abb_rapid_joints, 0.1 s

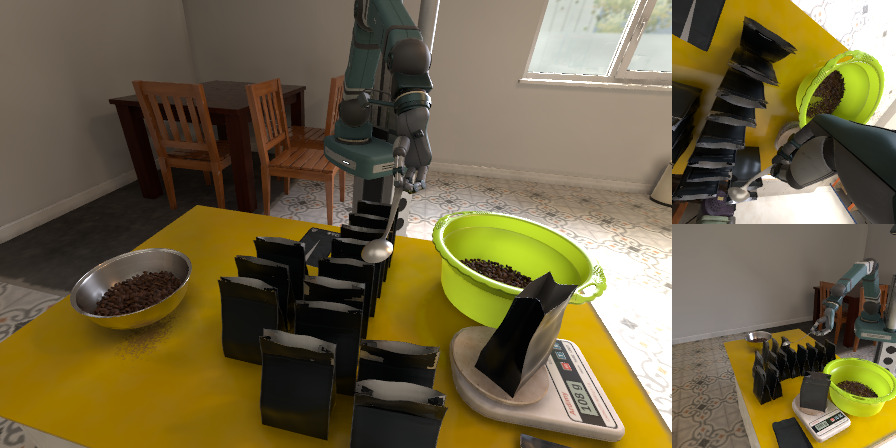R joints -66 27 85 32 -132, 367 604 275, 73 55 -41, -57 17 -80, 0, tips 15 40 124, 21 52 125, 4 51 125. Torso joints 489. Camera 728 980 487, -45 -74 -50, -86 51 3
MoveAbsJ [-66.0,27.0,85.3,31.5,-132.0], vmax, fine, tool0;
g_MoveTo 0.0;
Set_thumb [15.1,39.9,123.7];
Set_index [20.7,51.6,124.6];
Set_middle [3.7,50.8,124.5];
Set_torso [489.4];

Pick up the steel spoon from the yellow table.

MoveAbsJ [-64.3,25.8,81.5,39.6,-125.1], vmax, fine, tool0;
Set_thumb [17.0,56.5,117.4];
Set_index [19.9,41.6,120.3];
Set_middle [4.3,47.4,122.5];
